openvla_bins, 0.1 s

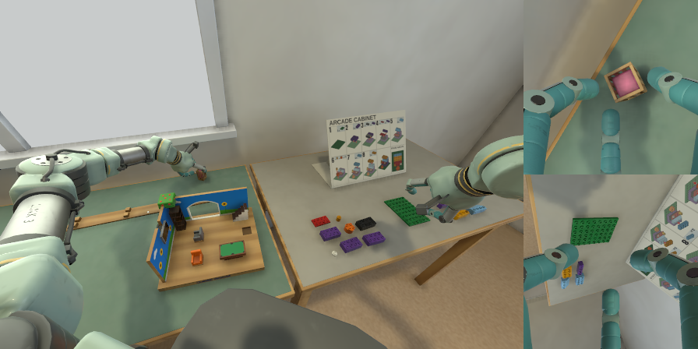R 437 56 504, 22 28 93, -3 -96 29, 49, tips 0 -41 146, 25 15 147, -24 14 147. L -304 -26 864, 17 24 95, 96 17 -21, 42, tips 0 45 147, 18 -10 147, -18 -10 146. Base. Camera 590, 0 -78 -63

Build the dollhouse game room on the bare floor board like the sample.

128 128 128 128 128 128 88 128 128 128 128 128 128 128 128 128 129 130 132 128 128 128 76 128 128 128 128 128 128 128 128 128 128 128 128
